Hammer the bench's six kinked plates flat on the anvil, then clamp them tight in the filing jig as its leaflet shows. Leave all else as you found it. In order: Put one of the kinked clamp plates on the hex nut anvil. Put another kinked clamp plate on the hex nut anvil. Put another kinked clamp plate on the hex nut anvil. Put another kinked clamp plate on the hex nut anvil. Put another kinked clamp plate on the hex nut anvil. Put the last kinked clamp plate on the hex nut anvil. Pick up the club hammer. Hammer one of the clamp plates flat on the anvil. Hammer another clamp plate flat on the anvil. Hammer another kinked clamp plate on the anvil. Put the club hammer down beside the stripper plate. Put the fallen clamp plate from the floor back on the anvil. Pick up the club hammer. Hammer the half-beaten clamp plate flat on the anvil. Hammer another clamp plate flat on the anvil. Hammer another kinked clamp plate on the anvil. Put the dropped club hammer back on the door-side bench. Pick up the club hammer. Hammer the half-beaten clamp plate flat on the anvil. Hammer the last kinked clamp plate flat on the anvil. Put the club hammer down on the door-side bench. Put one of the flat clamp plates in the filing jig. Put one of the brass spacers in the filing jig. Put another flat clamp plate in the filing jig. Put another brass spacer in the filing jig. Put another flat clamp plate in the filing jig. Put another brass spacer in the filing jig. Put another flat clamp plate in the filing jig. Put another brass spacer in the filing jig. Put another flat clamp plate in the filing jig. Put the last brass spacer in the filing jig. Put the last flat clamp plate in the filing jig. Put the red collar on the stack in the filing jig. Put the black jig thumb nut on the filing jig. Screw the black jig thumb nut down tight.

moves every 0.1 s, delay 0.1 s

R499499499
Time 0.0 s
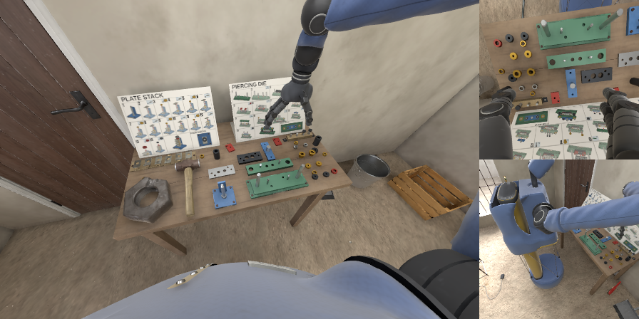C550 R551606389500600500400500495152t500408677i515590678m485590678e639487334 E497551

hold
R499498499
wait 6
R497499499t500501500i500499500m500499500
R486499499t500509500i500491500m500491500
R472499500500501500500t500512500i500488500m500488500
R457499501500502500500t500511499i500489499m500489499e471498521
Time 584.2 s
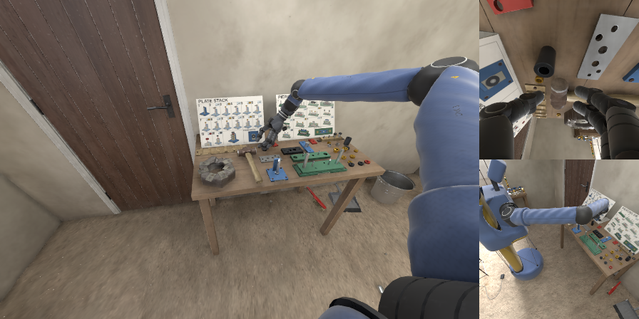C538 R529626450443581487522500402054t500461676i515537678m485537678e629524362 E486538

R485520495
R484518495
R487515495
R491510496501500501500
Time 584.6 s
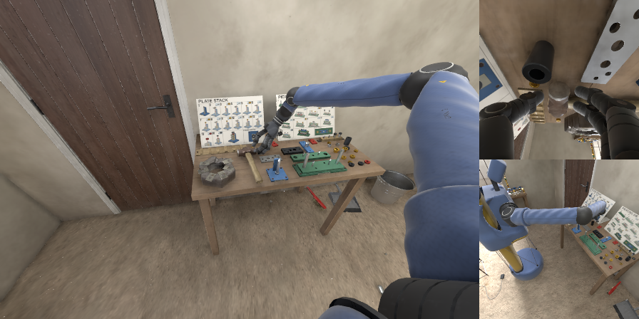C538 R524634448443581487522500402054t500461676i515537678m485537678e627527364 E486538

R495505497
R498501498
R499498499500500500500
hold
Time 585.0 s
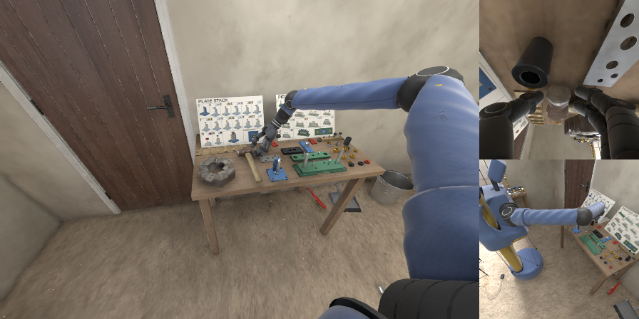C538 R522636448442581487522500402054t500461676i515537678m485537678e627529364 E486538

R499498499t500504500i500496500m500497500
Rt500505500m500496500
Ri500496500
Rt500505500i500496500m500496500
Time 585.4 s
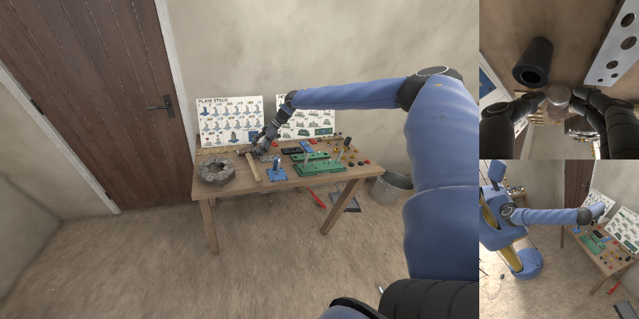C538 R522636448442581487522500402046t500465676i515534678m485534678e627529364 E486538

Rt500505500i500496500m500496500
Rt500499500i500496500m500496500
Rt500499500i500496500m500496500
Ri500496500m500501500
Ri500496500
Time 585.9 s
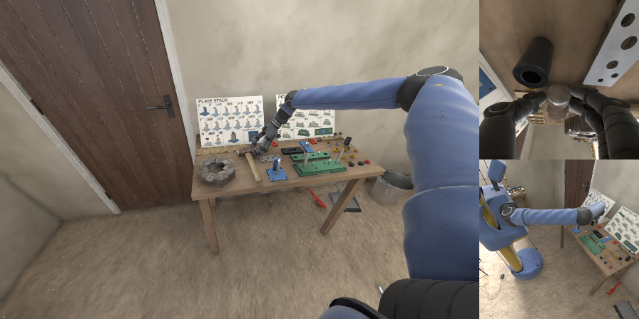C538 R522636448442581487522500402042t500466677i515529678m485531678e627529364 E486538

Rt500501500i500501500m500499500
Rt500511497i500493498m500492498
Rt500521494i500486496m500484496
Rt500527490i500479493m500479494
hold
Rt500526490i500479493m500479494
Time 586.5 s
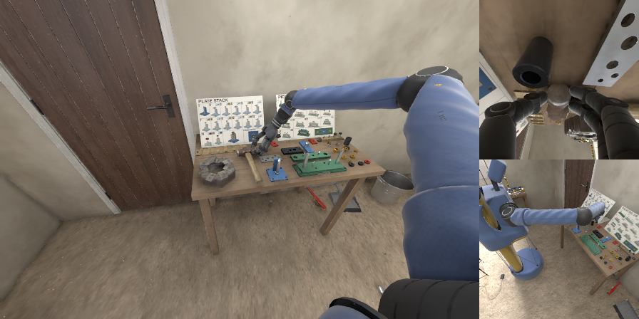C538 R522636448443581487522500403036t500469676i515527677m485529678e627529364 E486538

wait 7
R500498500
hold
hold
R499496500502500497500
R498493500503500494500
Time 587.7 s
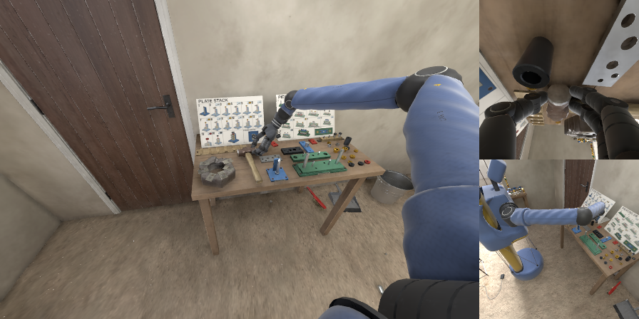C538 R522636448445582487523501403036t500469676i515527677m485529678e626528364 E486538

R497487499505500491500
R497482499507501488500
R497478498510502486500e493481499
R496476496512502485500e493482499
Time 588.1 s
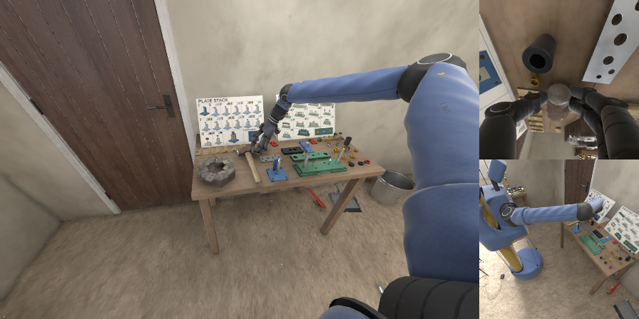C538 R522630447459591498522507403036t500469676i515527677m485529678e623520364 E486538

R495473495511502484500
R493473495510502483500
R491476495509502483500
R491480494509503482500
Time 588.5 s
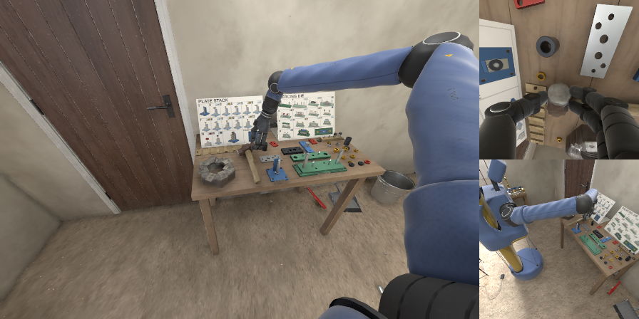C538 R520623446479597509522514403036t500469676i515527677m485529678e615509365 E486538

R490481494508503482500e462478509
R490483494508503482500
R489485495507503482500
R489488495507503482500
